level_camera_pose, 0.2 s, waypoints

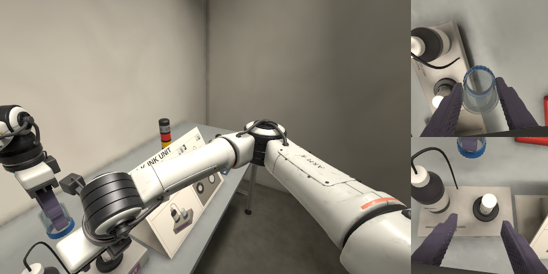R -226 402 248, -41 86 30, 59 0 81, 70. L -378 383 316, 1 100 0, -82 0 57, 52. Base. Camera 592, 0 44 90, 100 0 0
R443600312459586530559500581070 L405596329501600500418500557052 B500500500

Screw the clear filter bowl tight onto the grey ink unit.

R446599309459587529559500581070 L410596329500600500418500558042
